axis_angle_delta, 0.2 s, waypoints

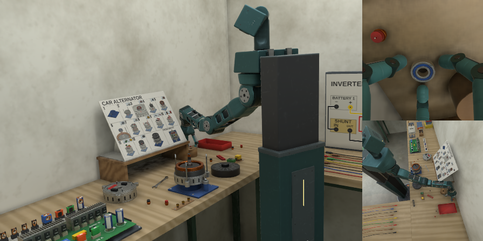R 703 -21 16, 0 0 -100, -89 45 0, 51, tips 0 -34 153, 30 17 153, -29 17 152. Base. Camera -1051 967 552, 86 -47 -18, -49 -87 -6

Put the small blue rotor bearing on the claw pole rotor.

position: 0.0 0.0 0.0; gripper: 5.0; thumb: 0.0 0.3 0.0; index: -0.3 -0.1 0.0; middle: 0.2 -0.1 0.0
base: 0.0 0.0 0.0
